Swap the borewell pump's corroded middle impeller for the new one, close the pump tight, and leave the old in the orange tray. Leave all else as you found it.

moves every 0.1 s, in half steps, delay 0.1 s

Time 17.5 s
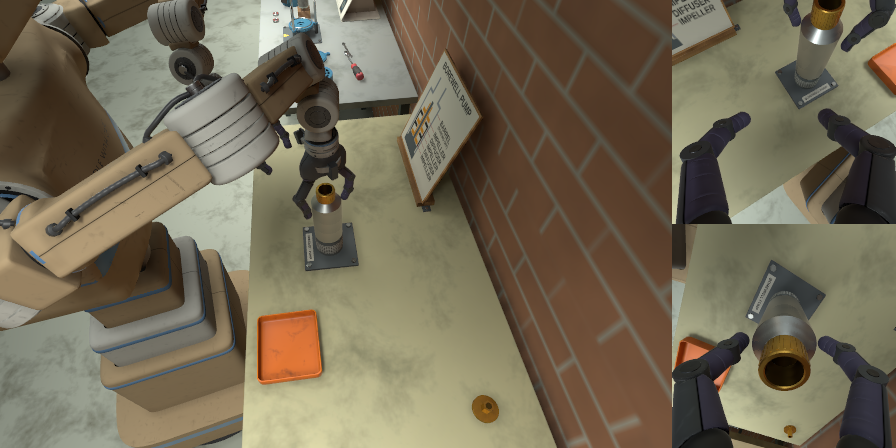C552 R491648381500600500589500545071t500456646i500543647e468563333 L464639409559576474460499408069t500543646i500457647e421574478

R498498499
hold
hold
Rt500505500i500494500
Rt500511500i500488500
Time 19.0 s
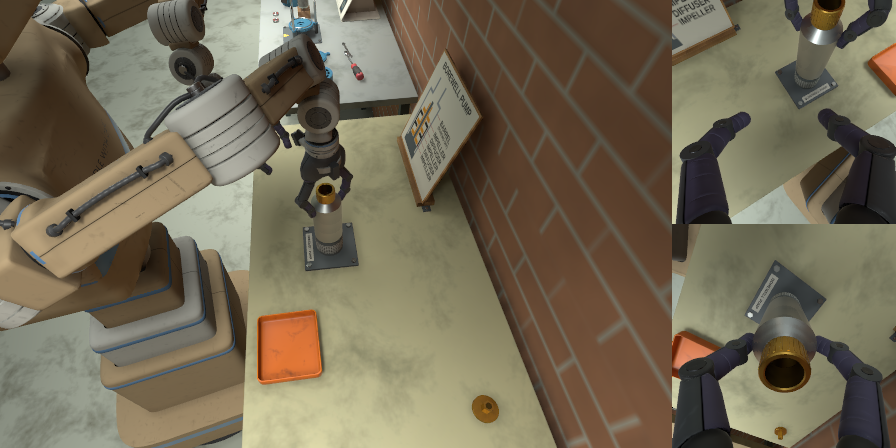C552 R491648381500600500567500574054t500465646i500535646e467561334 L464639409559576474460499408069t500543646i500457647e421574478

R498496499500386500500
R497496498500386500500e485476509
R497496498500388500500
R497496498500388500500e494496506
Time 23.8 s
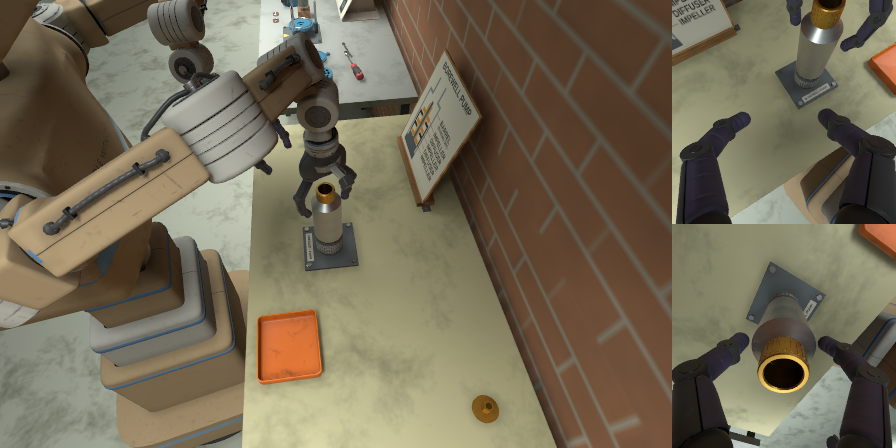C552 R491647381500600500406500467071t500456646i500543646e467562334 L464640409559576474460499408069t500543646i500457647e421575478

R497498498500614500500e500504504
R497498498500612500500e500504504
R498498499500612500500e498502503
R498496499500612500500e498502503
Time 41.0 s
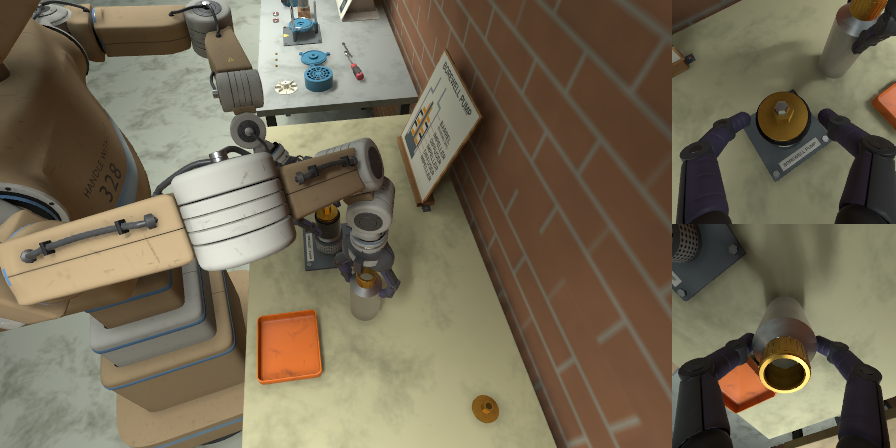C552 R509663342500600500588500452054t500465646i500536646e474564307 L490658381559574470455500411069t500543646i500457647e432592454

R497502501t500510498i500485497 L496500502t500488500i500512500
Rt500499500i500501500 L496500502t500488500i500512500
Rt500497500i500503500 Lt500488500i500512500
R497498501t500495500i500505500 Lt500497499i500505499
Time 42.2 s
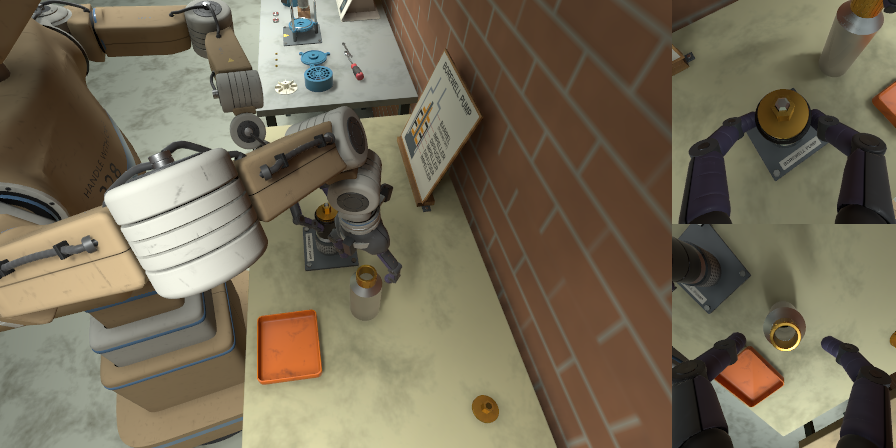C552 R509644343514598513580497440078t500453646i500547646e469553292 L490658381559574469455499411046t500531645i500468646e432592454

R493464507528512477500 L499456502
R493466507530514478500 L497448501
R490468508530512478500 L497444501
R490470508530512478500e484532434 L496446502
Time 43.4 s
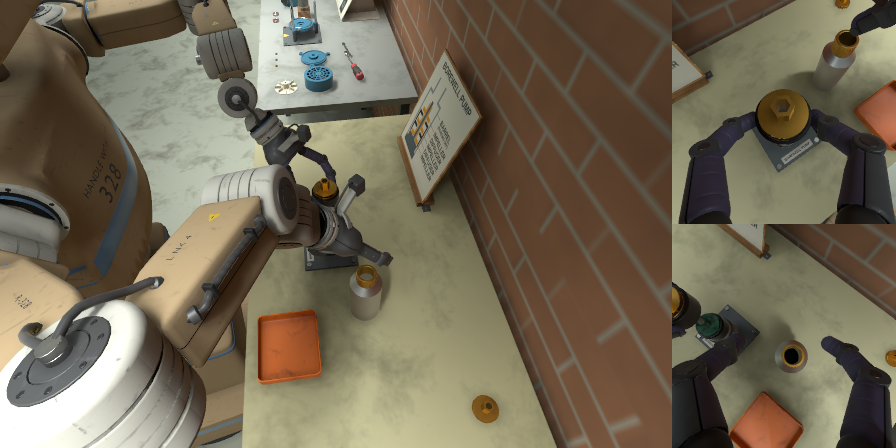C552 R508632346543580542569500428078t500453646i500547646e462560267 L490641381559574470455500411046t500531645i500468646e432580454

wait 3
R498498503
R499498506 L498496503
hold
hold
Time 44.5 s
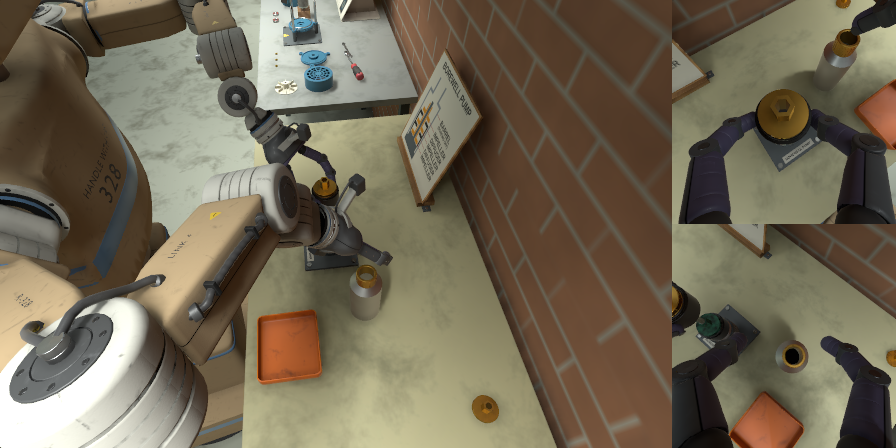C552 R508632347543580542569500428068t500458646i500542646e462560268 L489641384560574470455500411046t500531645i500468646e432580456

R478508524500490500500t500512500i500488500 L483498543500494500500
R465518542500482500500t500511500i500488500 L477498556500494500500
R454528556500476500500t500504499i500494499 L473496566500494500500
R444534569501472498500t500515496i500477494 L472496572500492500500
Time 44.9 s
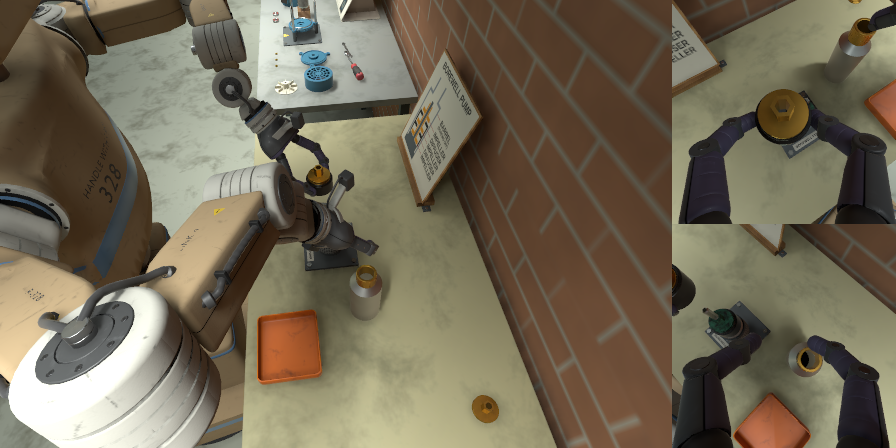C552 R501637355538580546578500437041t500471646i500529646e465561272 L485641395561574472459500409046t500531645i500468646e429580466

R441538572501470498500t500503499i500495499e529514548 L473496570500492500500
R444538571501470498500t500515496i500479493 L477498561500494500500
R451538568502474501500t500496502i500507503 L481498550500496500500
R468540556502482501500 L485498535500496500500
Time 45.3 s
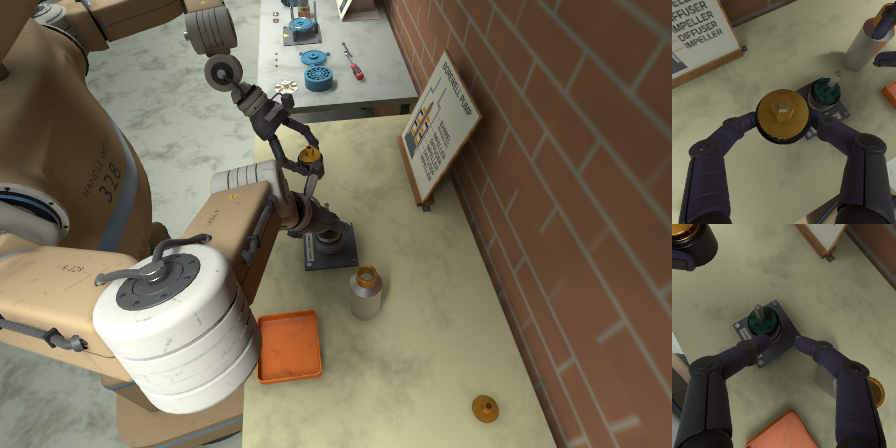C552 R490645370528580553589500454015t500482643i500514642e471565283 L481641408562574475463499407046t500531645i500468646e423581476

R487540544501490498500t500492503 L490496524
R501536533501496498500 L494496513502498501500
R507532528
R508528521
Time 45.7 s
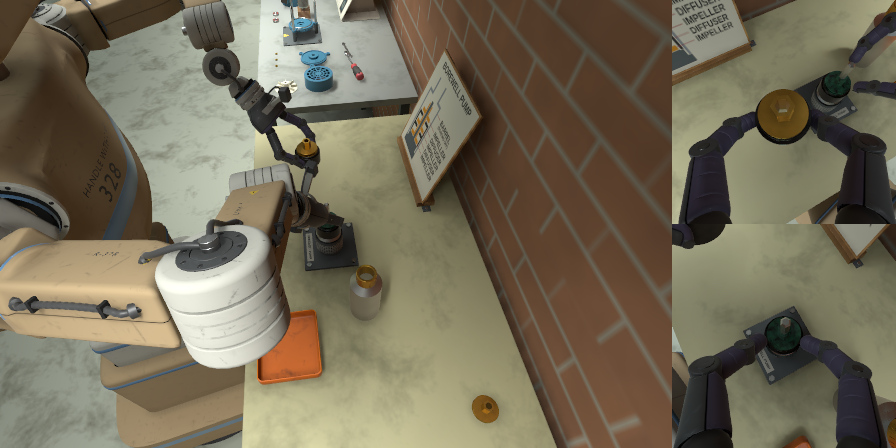C552 R489654378526579555591500458034t500474646i500525646e475571291 L480641411562574476465500406046t500531645i500468646e421580479

R507522516
R504512509500500500500
hold
hold
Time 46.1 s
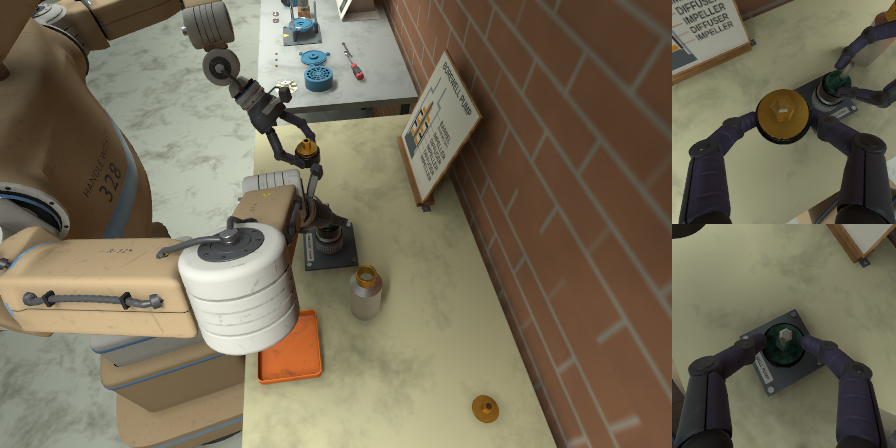C552 R490657380525580555591500458035t500474646i500525646e476574293 L480641411562575476465500406046t500531645i500468646e422580479

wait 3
R498496499 L497498498
hold
R497496498
hold
hold
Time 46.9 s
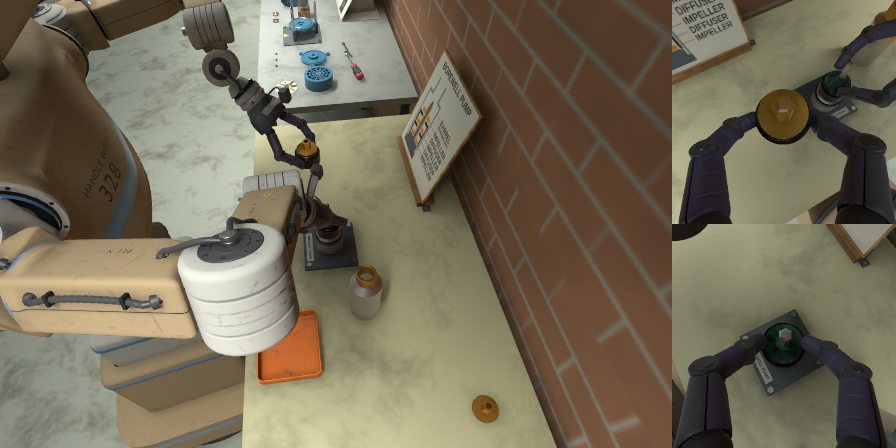C552 R490657380525579555591500458035t500474646i500525646e476573293 L480641411562575476465500406046t500531645i500468646e422580479

R500498500t500504500i500495500
R499498502500498500500
R499498502t500504500
Rt500504500i500495500
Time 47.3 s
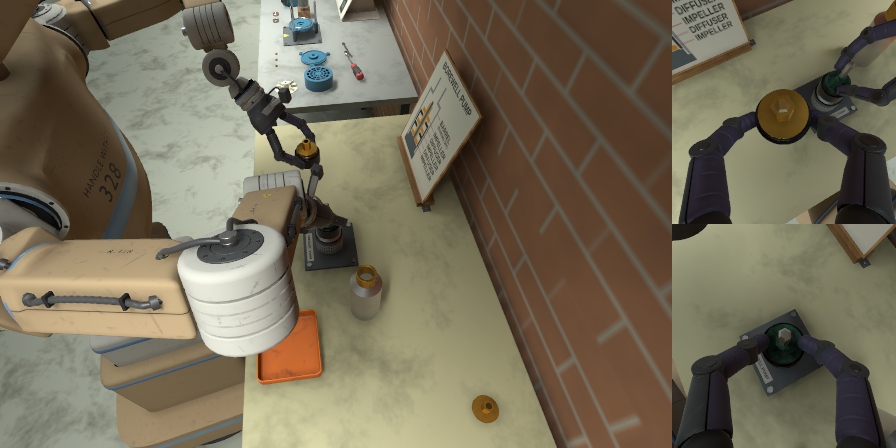C552 R491657380525579555591500459027t500478646i500521646e476574293 L480641411562575476465500406046t500531645i500468646e422580479

Rt500504500i500495500
Rt500504500
Rt500504500i500495500
Rt500504500i500495500
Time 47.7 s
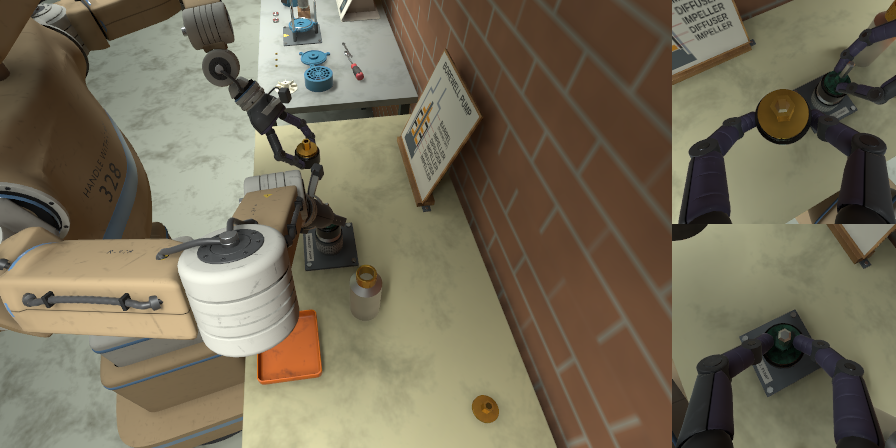C552 R491657380525579555591500459017t500482646i500516646e476574293 L480641411562575476465500406046t500531645i500468646e422580479

Rt500504500
Rt500504500i500499500
Rt500506498i500490496
Rt500518491i500472485
Rt500529483i500458471
R498496499t500531480i500456467
R498484499t500531481i500456468
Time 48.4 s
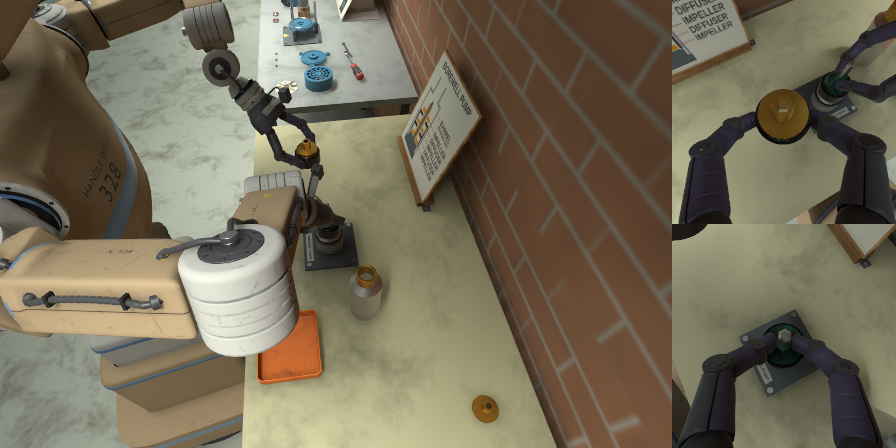C552 R491657380525580555591500459009t500487645i500512646e476574293 L480641411562575476465500406046t500531645i500468646e422580479

R498468499
R498454499
R498446499
R497444498e489462498
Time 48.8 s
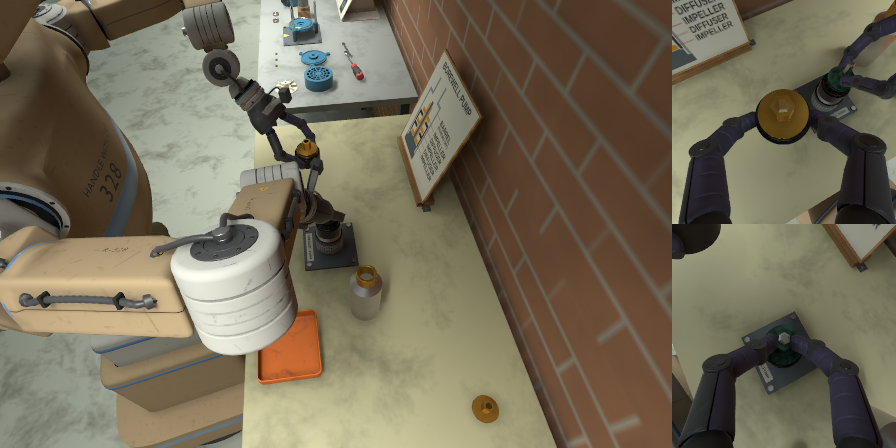C552 R491652380525580555591500459009t500487645i500512646e475569292 L480641411562575476465500406046t500531645i500468646e422580479

R497442498e488460497
R497450498
R498460499 L498496499
R497478501
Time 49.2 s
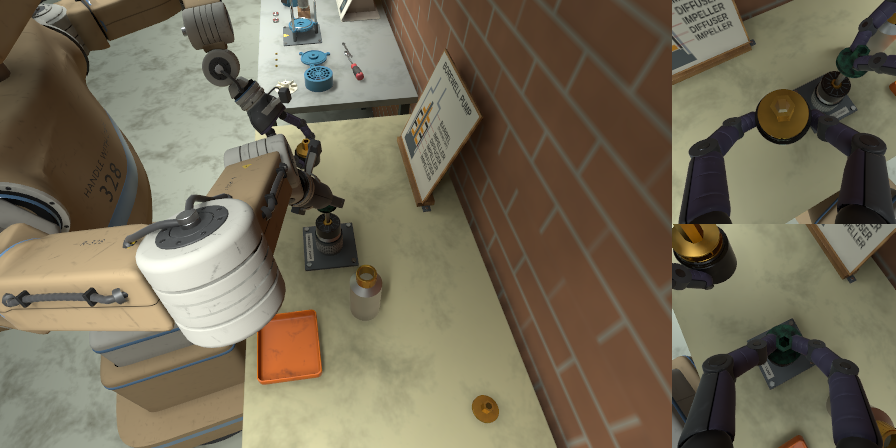C552 R491641380525579555591500459009t500487645i500512646e472562291 L480641411562575476465500406046t500531645i500468646e422580478

R497490501
hold
hold
R494498487500510500500
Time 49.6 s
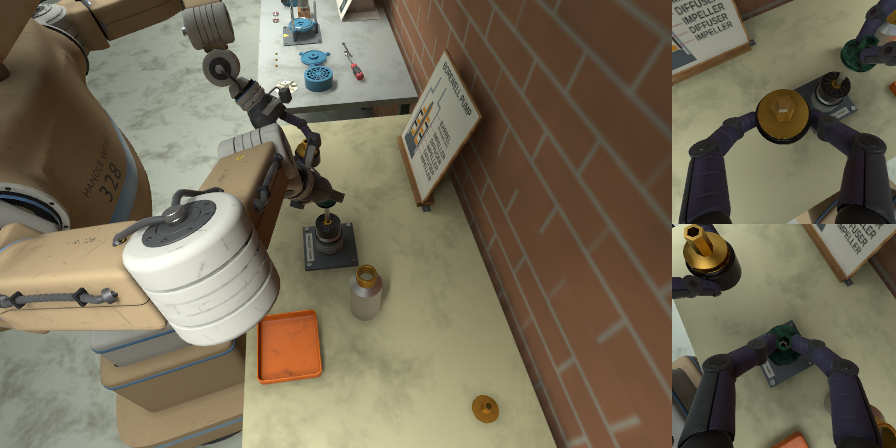C552 R491639380525579555591500459009t500487645i500512646e472561291 L480641411562575476465500406046t500531645i500468646e422580478

R490498475500522500500
R484496464500532500500
R483496459500536500500
R483500459500538500500
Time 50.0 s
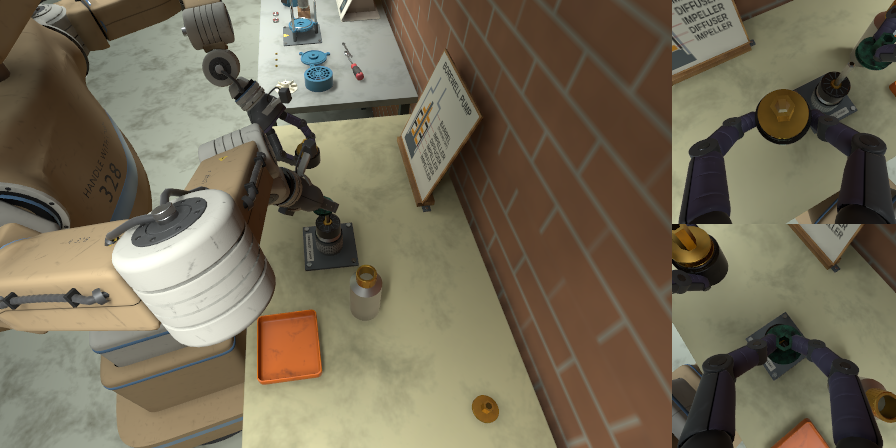C552 R488639373536579549581500441009t500487645i500512646e471559290 L480641411562575476465500406046t500531645i500468646e422580478

R483504459500538500500 L497496501
R481510458498540499500e495472546
R482516456498540499500e495476561
R483518459498540499500e496480568
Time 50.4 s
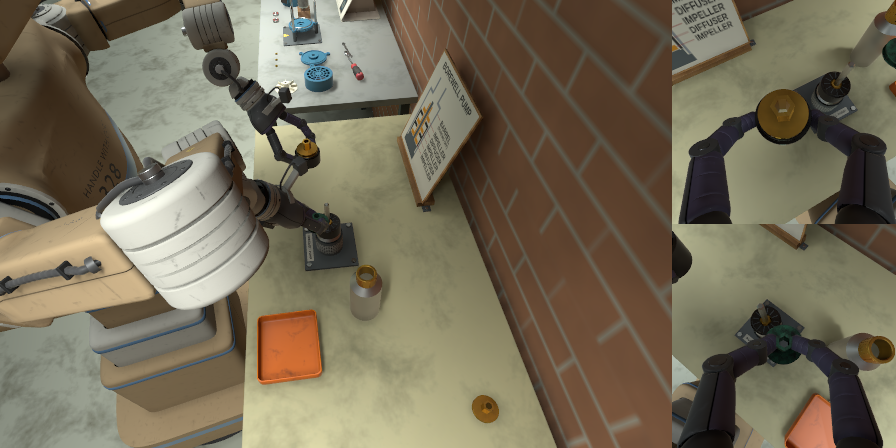C552 R486642364548579538562500421009t500487645i500512646e470554298 L480641411562575476465500406046t500531645i500468646e422580479

R483520459499540502500e493484576
R482522456499540502500e489488583
R484524457500540500500e486492588
R483526459500540500500e485502589
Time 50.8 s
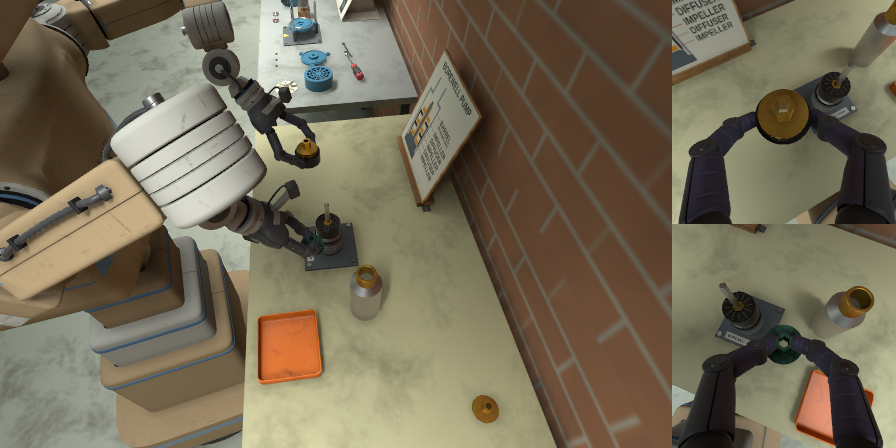C552 R483647355556579523537500407009t500487645i500512646e468550315 L480641411562575476465500406046t500531645i500468646e422580478

R484526457500540500500e482510586
R484526457500540500500e482518578
R482528456500540500500e474518580
R483526459500540500500e478520566
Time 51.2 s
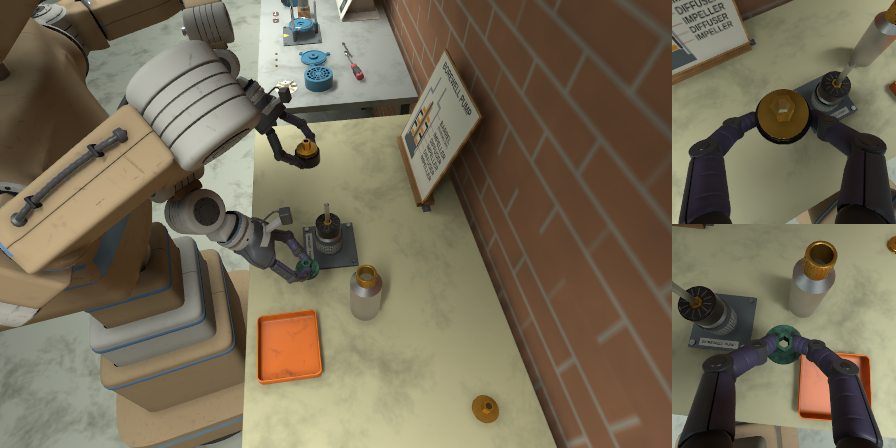C552 R480653345560579507510501401009t500487645i500512646e463553333 L480641411562575476465500406046t500531645i500468646e422580478

R484528457500540500500e483528555
R485528456500540500500
R483528455499540502500
R482530456499540502500
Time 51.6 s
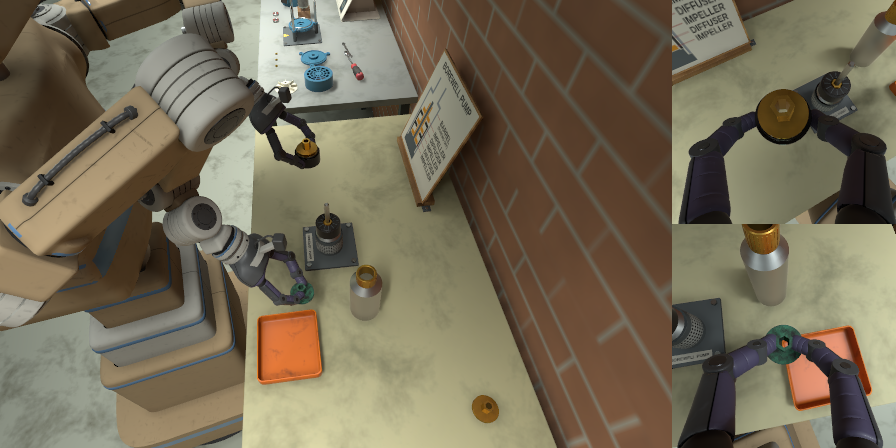C552 R477660336560580489481500402009t500487645i500512646e461559342 L480641411562575476465500406046t500531645i500468646e422580478

R484530457500540500500
R485528456500540500500
R486526458500536500500
R487522464500532500500
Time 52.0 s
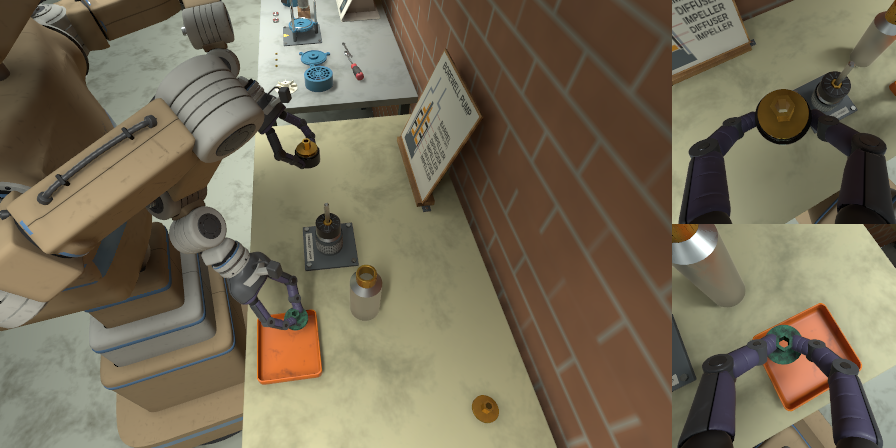C552 R475666327554580473455500411009t500487645i500512646e462566344 L480641411562575476465500406046t500531645i500468646e422580478

R490518470498526499500
R493508484500514500500
hold
R497496498500500500500
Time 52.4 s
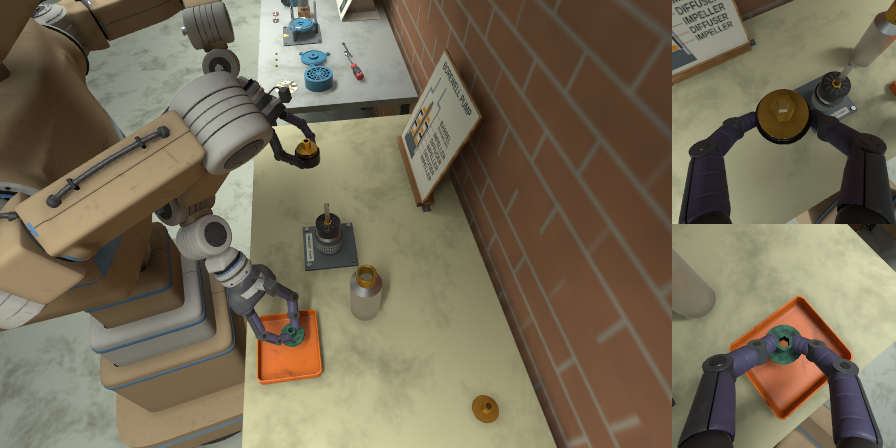C552 R473669323551580467444500417009t500487645i500512646e464568343 L480641411562575476465500406046t500531645i500468646e422580479

hold
R498498499
R498500499
R497512498
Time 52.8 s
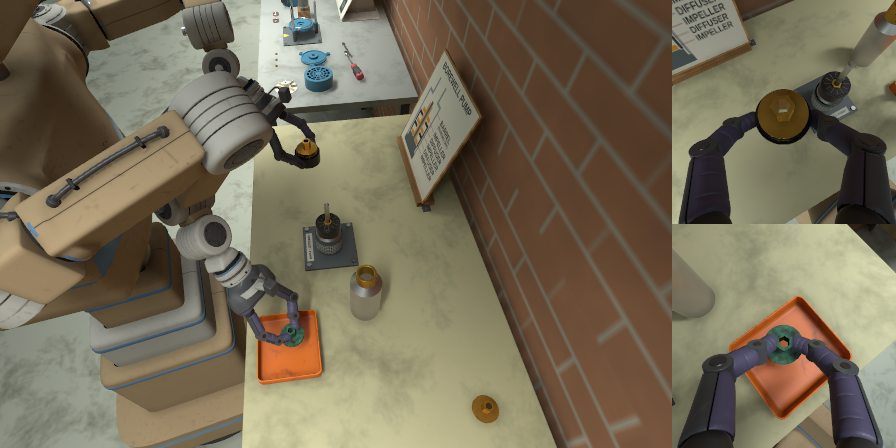C552 R473669323551579466445500417009t500487645i500512646e464569344 L480641411562575476465500406046t500531645i500468646e422580479

R494528499
R494540499
R492544498
R495536497e510546495
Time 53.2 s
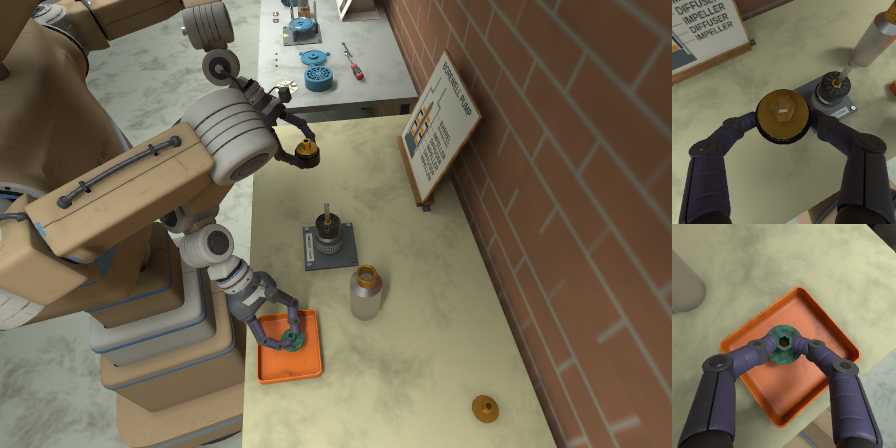C552 R472677322551579466445500417009t500487645i500512646e464578346 L480641411562575476465500406046t500531645i500468646e422580478

R497522498e512532488
hold
R498502499
R498498499
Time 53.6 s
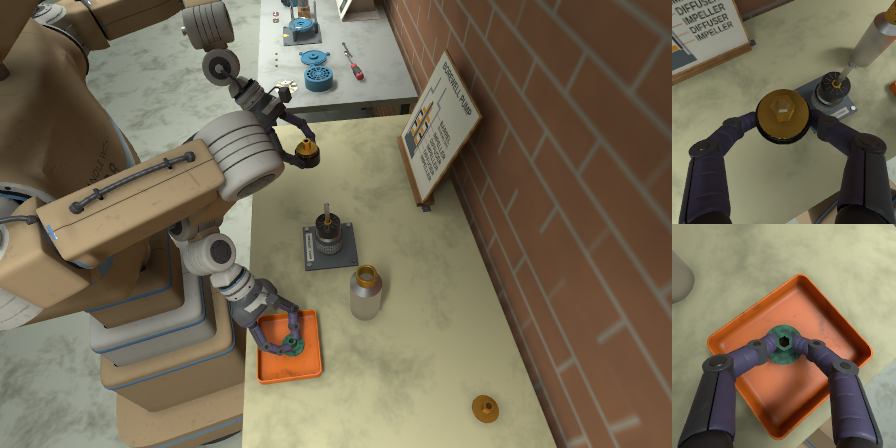C552 R472681322551579466445500417009t500487645i500512646e466582345 L480641411562575476465500406046t500531645i500468646e422580478

hold
R498502499t500524487i500464478
Rt500509497i500486495
R498502499t500499500i500501500
Rt500497500i500503500
R498498499t500495500i500504500
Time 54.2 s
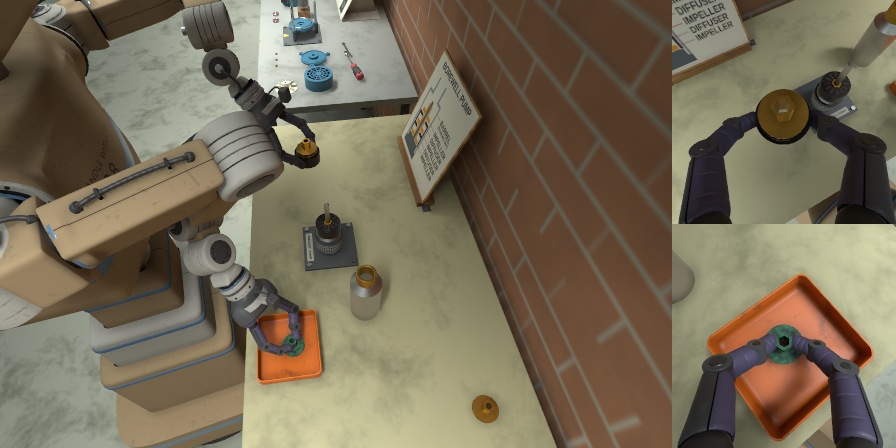C552 R472681322551579466445500417012t500485645i500514646e466582345 L479641411562574476465500406046t500531645i500468646e422580479

R496484500t500484500i500515500
R497464501t500483500i500517500
R508442495500494500500t500490500i500512500
R526434488499488497500i500504500
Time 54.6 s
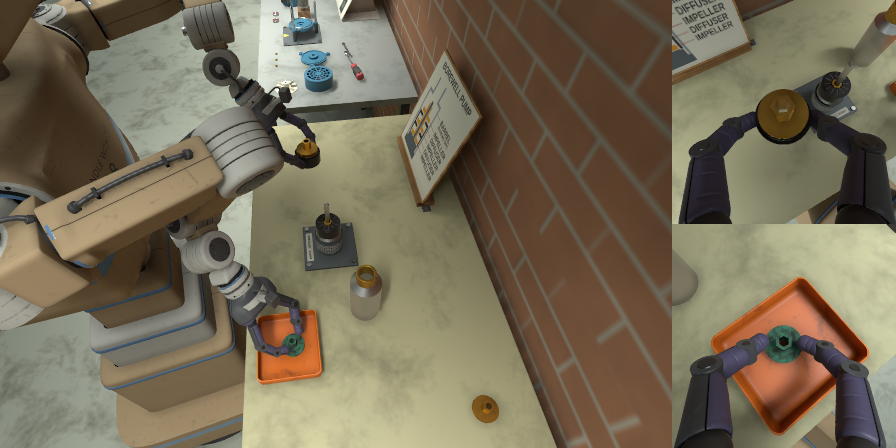C552 R473676322551580467445500416041t500470645i500527646e466576343 L480641411562575476465500406046t500531645i500468646e422580479

R558458475499478497500
R586486464500470496500t500501501e553490375
R598504455500464496500e559512327
R598508452500464496500e540512306
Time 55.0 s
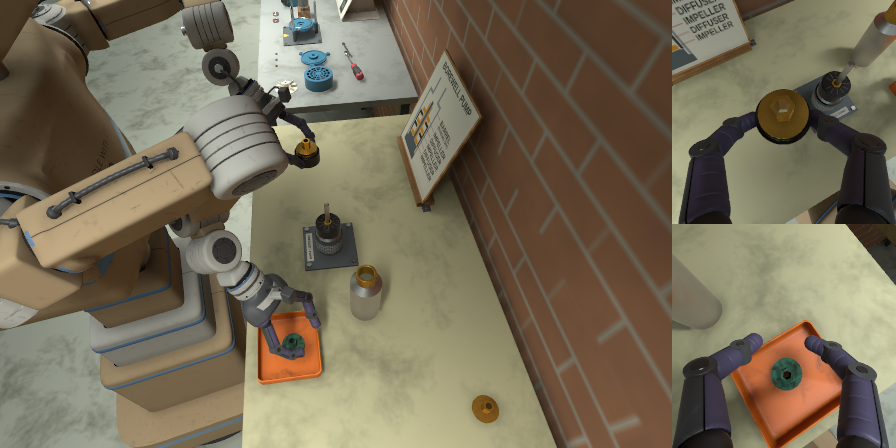C552 R486670317557579476460501408042t500470646i500529646e474571320 L479641411562574476465500406046t500531645i500468646e422581479

R592504453500466493500e510510290
R586504459500468493500e477524282
R584502460500468496500
R585500461501468494500
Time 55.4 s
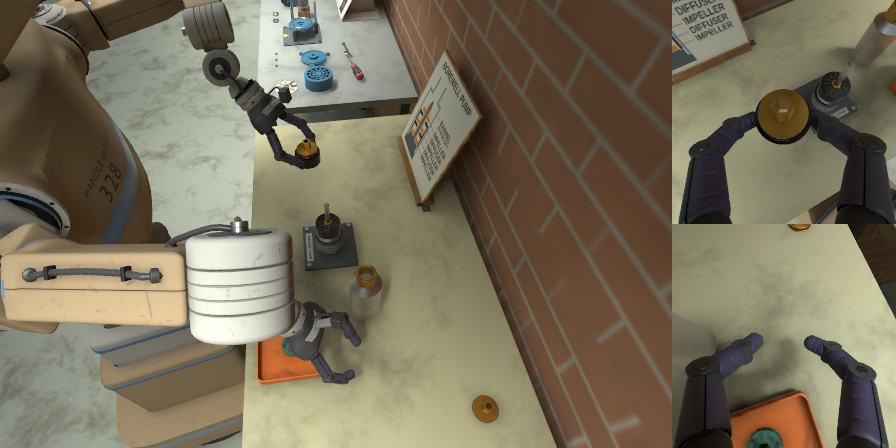C552 R504672310563577488480501402042t500470646i500529646e475573288 L480641411562575476465500406046t500531645i500468646e422580479

R591500462501466494500e427542359
R597500461501464494500e436550395
R603502455501462494500e448550428
R604500456502462492500e469544462
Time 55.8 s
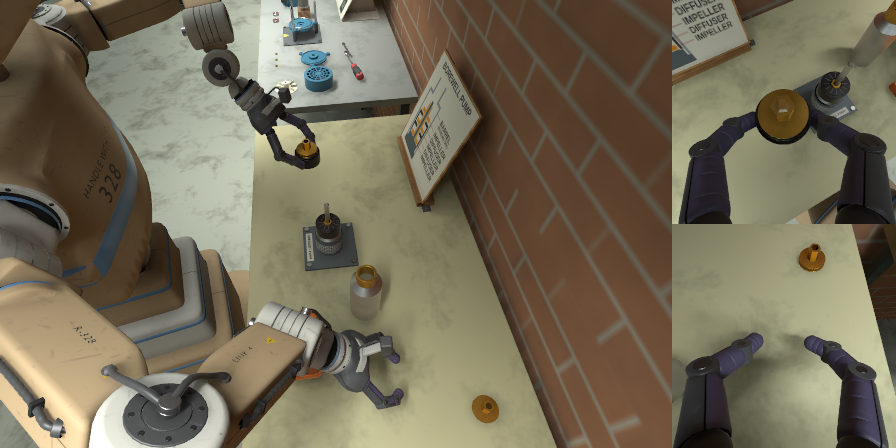C552 R526673300566575505506501400042t500470646i500529646e460583256 L480641411562575476465500406046t500531645i500468646e422580479

R601502454502462492500e492540490
R596500458502464492500e512528515
R581500468501470494500e526526530
R559498477500478496500
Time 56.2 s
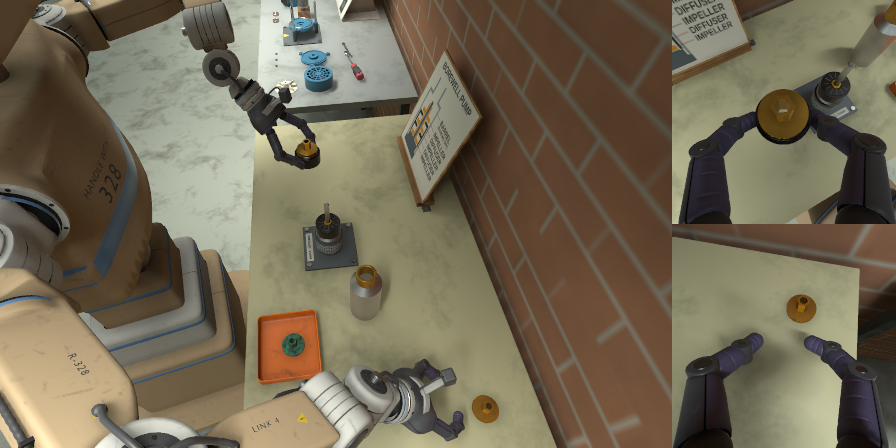C552 R547674291566572522531501405042t500470646i500529646e460589257 L480641411562575476465500406046t500531645i500468646e422580479

R534498486499486497500
R514496497
R502496501501498498500
hold
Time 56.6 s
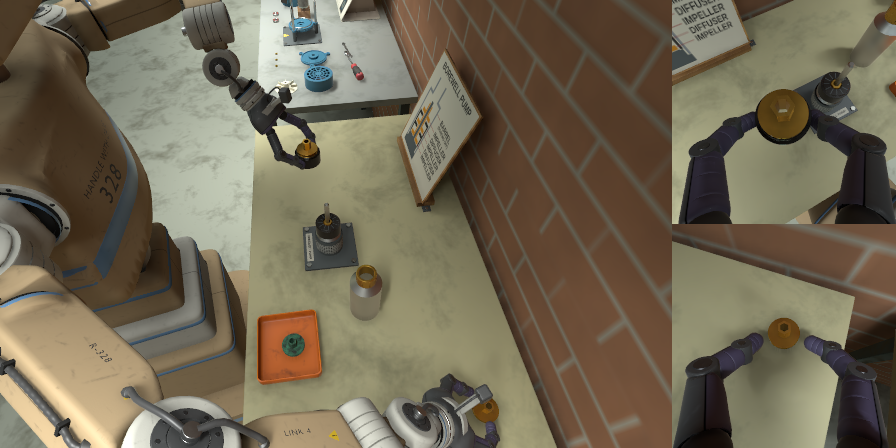C552 R554674289564571528539500408042t500470646i500529646e462591260 L480641411562575476465500406046t500531645i500468646e422581479

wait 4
R496496502
hold
hold
R506504501500496500500t500504500i500497501
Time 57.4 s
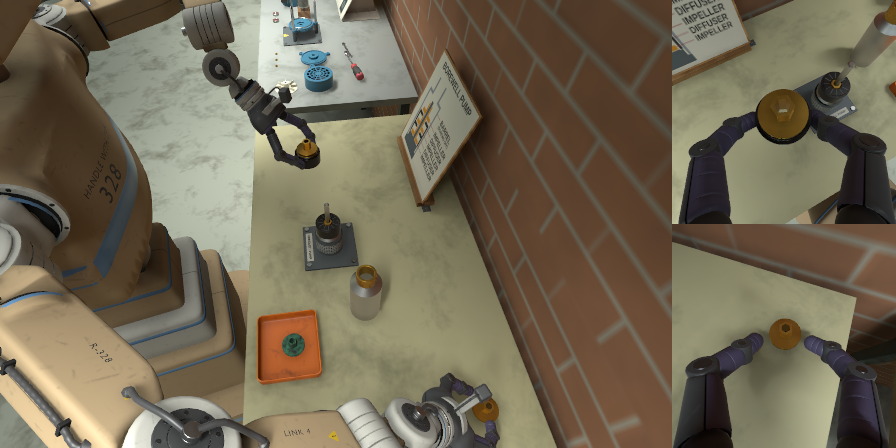C552 R553674289565571528539500408042t500470646i500529646e462591260 L480641411562575476465500406046t500531645i500468646e422581479

R512512503500492500500t500506500i500496501
R517520506498492499500i500495500
R518522509498492499500t500506500i500494500
R516520508t500506500i500494500
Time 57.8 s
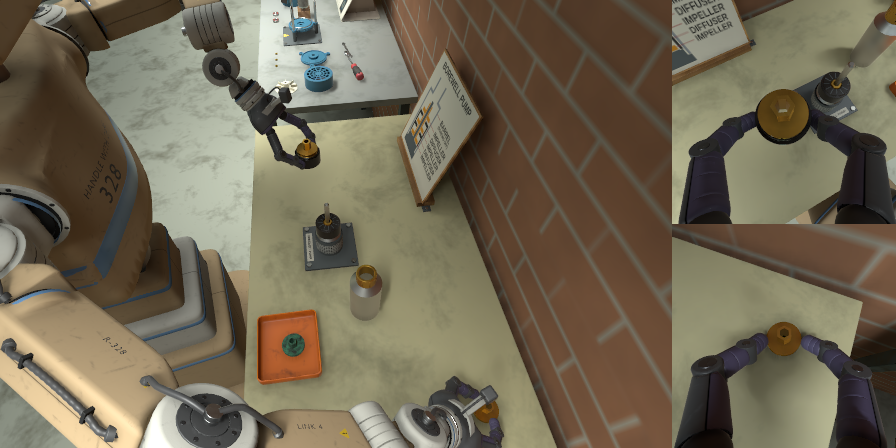C552 R557679290563571531545500411031t500477646i500524647e466596265 L480641411562575476465500406046t500531645i500468646e422581479

R512514507t500506500i500495500
R504506505t500506500i500494500
Rt500506500i500494500
Rt500506500i500494500
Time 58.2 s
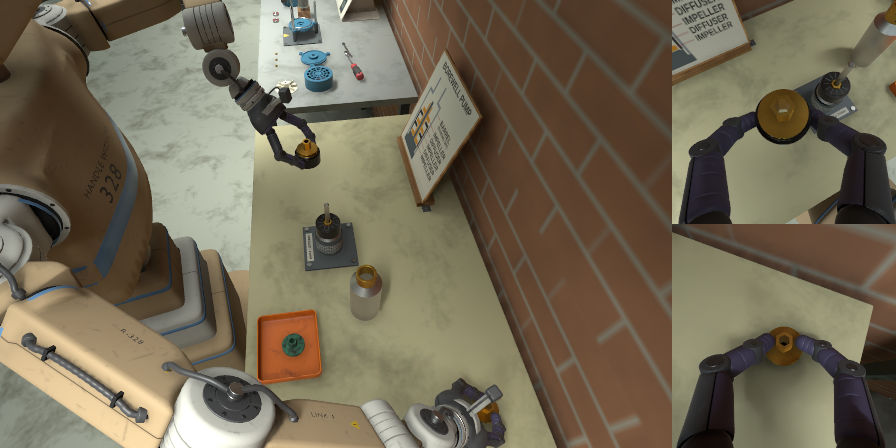C552 R559681291563571532545500411017t500484646i500518647e467599269 L480641411562575476465500406046t500531645i500468646e422580479

Rt500506500i500494500
Rt500502499i500498499
Rt500513494i500480491
Rt500525485i500463477
Rt500533478i500454466
Rt500532479i500455467
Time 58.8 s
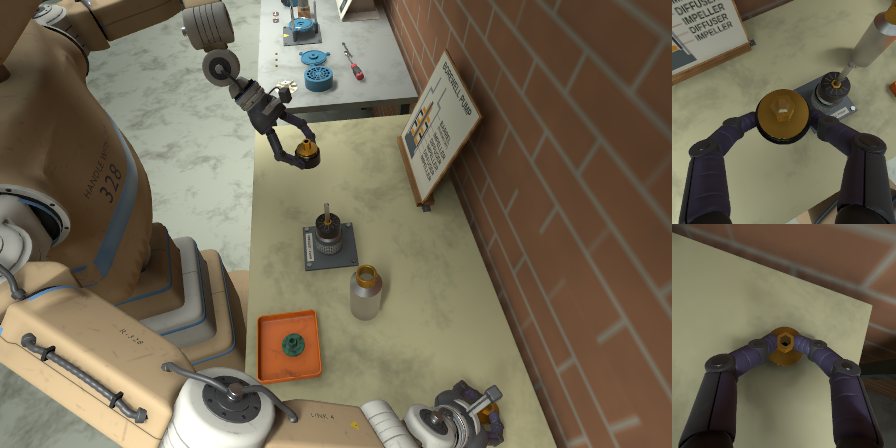C552 R559681291563571532545500411009t500488645i500514646e467599268 L480641411562575476465500406046t500531645i500468646e422581479

R496492502t500531480
R496480502t500530481
R495464504
R483446520500496500500
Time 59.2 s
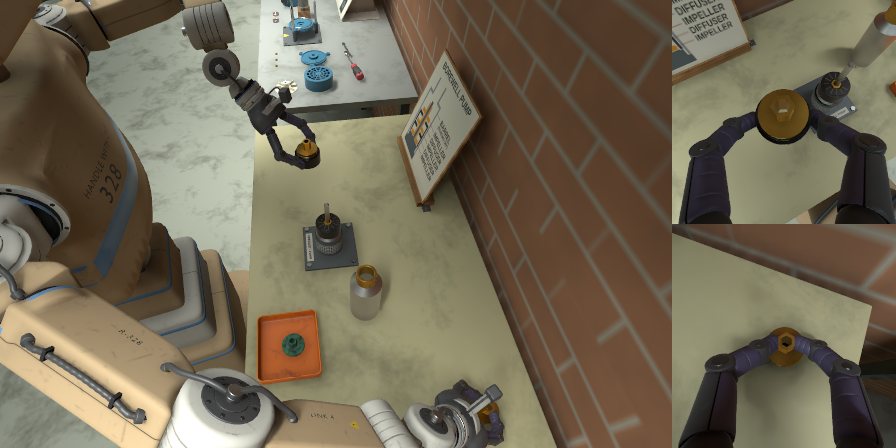C552 R559680291563571531545500411009t500489645i500514646e467596267 L480641411562575476465500406046t500531645i500468646e422580479

R467434538500490500500
R453434558500484500500
R446442568500482500500
R442444575500482500500
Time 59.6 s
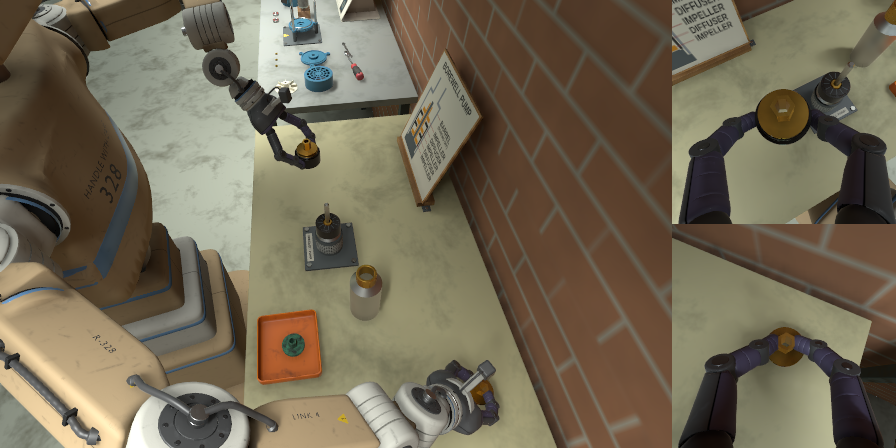C552 R552668300561571536552500414009t500489645i500514646e463586260 L480641411562575476465500406046t500531645i500468646e422581479

R439444575502480501500
R439444575501480503500
R439446575499480502500
R441444576500480500500
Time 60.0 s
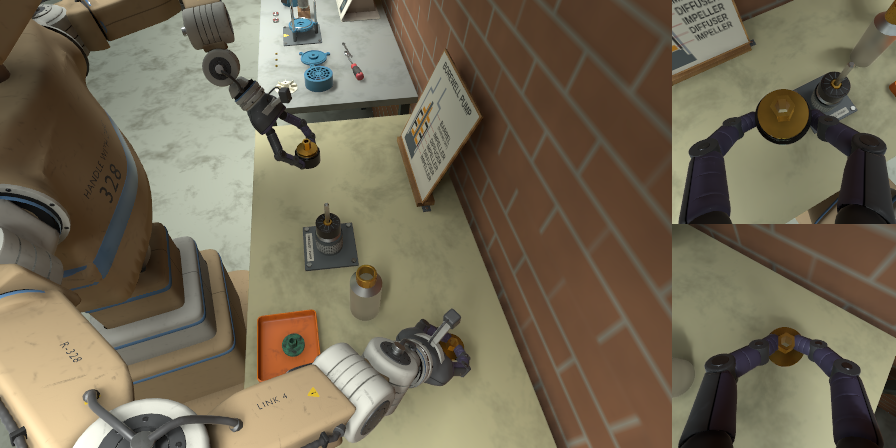C552 R540657315555571544563500422009t500489645i500514646e459580256 L480641411562575476465500406046t500531645i500468646e422581479

R442444575500480500500
R443446573502480501500
R441446576502480501500
R438450577500480500500
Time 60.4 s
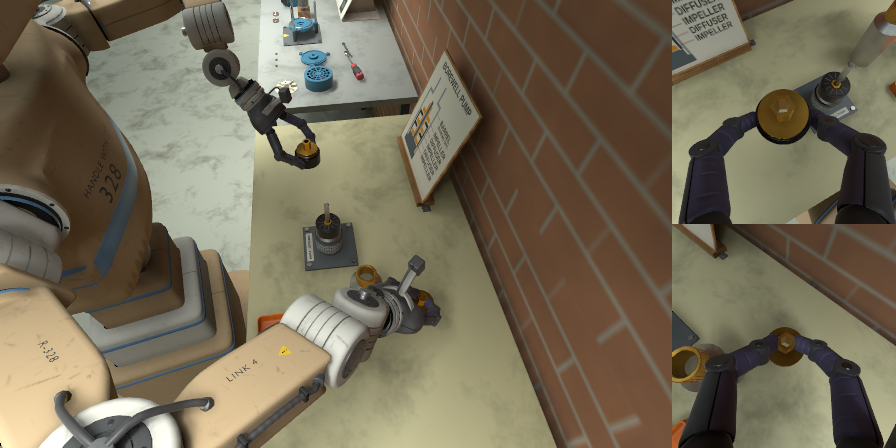C552 R528646331548571551573500432009t500489645i500514646e459575257 L480641411562575476465500406046t500531645i500468646e422581479

R438452577500480500500
R439458580500480500500
R439470580499480502500
R435484582499478502500
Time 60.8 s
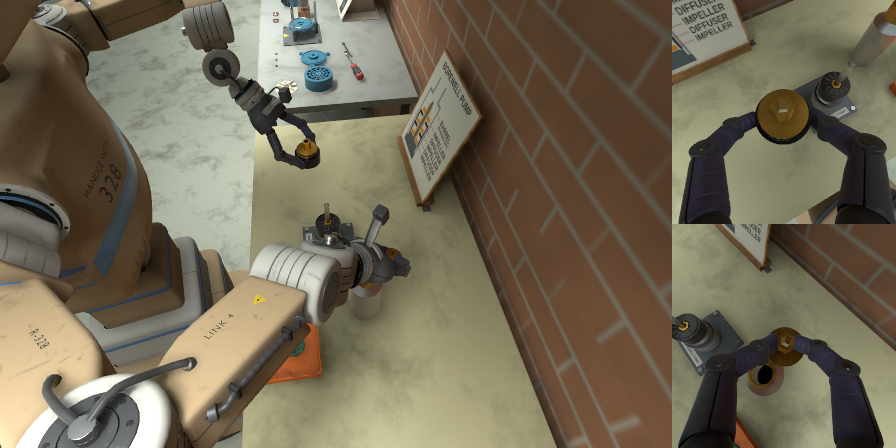C552 R515637348541571557582499443009t500489645i500514646e462570262 L480641411562575476465500406046t500531645i500468646e422581479

R435498582502478501500
R435510582502480501500
R435514582500484500500e533496560
R437510579500490500500e531490568
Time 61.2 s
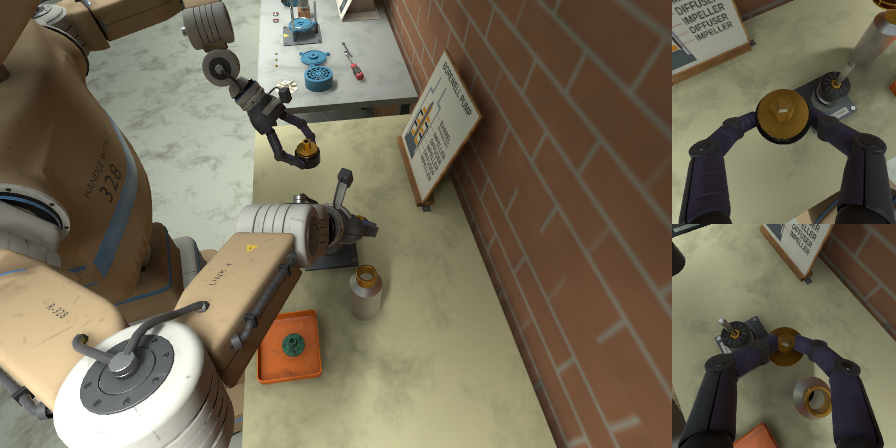C552 R502638365531571563589500455009t500489645i500514646e468568272 L480641411562575476465500406046t500531645i500468646e422580478

R443506573500494500500e526488568
R454502556
R467500538
R482498517
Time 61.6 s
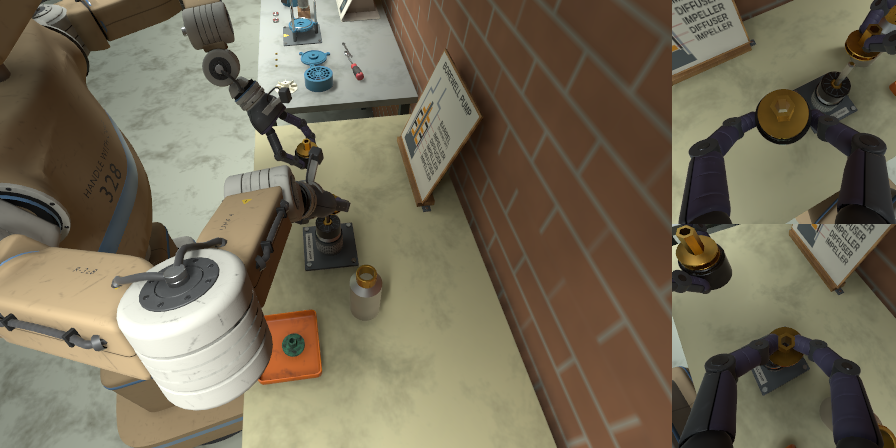C552 R492640379529572564591500459009t500489645i500514646e472566284 L480641411562575476465500406046t500531645i500468646e422580478

R494498506
hold
hold
hold
hold
